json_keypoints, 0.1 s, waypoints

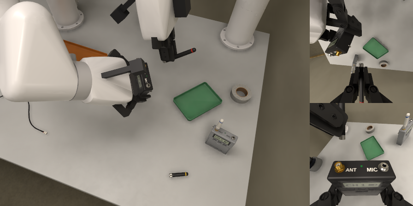R 440 28 163, -50 63 -60, 86 34 -37, 64. L 400 90 249, 17 24 -96, -97 21 -12, 8. Camera 764 108 617, -52 -6 -85, -14 99 2
{"right": {"points": [500.5, -47.2, 234.8, 403.8, 13.7, 179.0, 476.7, 42.3, 147.6]}, "left": {"points": [380.1, 61.6, 364.1, 386.5, 92.8, 247.5, 414.0, 86.9, 250.9]}}

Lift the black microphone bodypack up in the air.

{"right": {"points": [483.1, -43.5, 256.1, 384.7, 10.5, 199.6, 446.4, 35.3, 165.3]}, "left": {"points": [381.4, 37.9, 385.8, 396.4, 79.8, 273.9, 415.1, 73.1, 275.7]}}
